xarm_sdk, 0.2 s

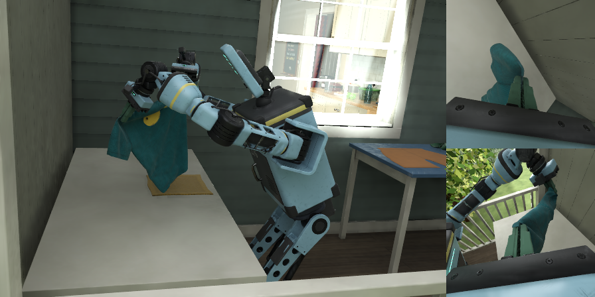R 447 -84 1323, 24 87 -42, 97 -24 5, 2. L 684 143 1217, 46 -31 -83, 48 -70 53, 3. Base. Camera 723 1634 1514, -26 -93 -26, -97 25 8
right.set_servo_cartesian([446.7, -84.3, 1322.9, 172.9, -64.8, 82.3])
right.set_gripper_position(19)
left.set_servo_cartesian([683.7, 143.3, 1216.7, 147.4, -10.1, 40.8])
left.set_gripper_position(20)
base.move(0.0, 0.0, 0.0)

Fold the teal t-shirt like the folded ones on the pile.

right.set_servo_cartesian([446.4, -86.2, 1308.0, 174.2, -64.4, 77.1])
right.set_gripper_position(0)
left.set_servo_cartesian([702.1, 134.0, 1228.3, 144.5, -13.0, 41.4])
left.set_gripper_position(18)
base.move(0.1, -0.2, 0.0)
